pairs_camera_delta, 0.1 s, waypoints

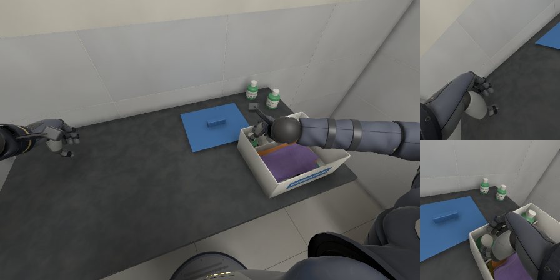R 168 -24 665, -36 41 84, 52 -66 55, 38, tips 16 20 125, 21 74 126, 4 73 125, -13 74 122, -27 76 110. L -400 20 498, -3 53 85, 20 83 -52, 28, tips 15 -25 124, 21 -68 125, 4 -68 126, -12 -69 122, -28 -71 109. Base. Head -15 50. Camera 606, 0 -64 -77

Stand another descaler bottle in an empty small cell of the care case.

R: position x=+0 y=-11 z=-14 rotation rx=-0.5 ry=+0.4 rz=-0.4 grip=-1 thumb thumb_x=+0 thumb_y=-1 thumb_z=+0 index index_x=+0 index_y=+0 index_z=+0 middle middle_x=+0 middle_y=+0 middle_z=+0 ring ring_x=+0 ring_y=-1 ring_z=+0 little little_x=+0 little_y=+1 little_z=-1 | L: position x=+0 y=+0 z=+0 grip=+1 thumb thumb_x=+0 thumb_y=+1 thumb_z=+1 index index_x=+0 index_y=+0 index_z=+0 ring ring_x=+0 ring_y=+0 ring_z=+0 little little_x=+0 little_y=+0 little_z=+0 | base forward=+0 left=+0 turn_left=+0.0 | head pan=-0.2 tilt=+0.0
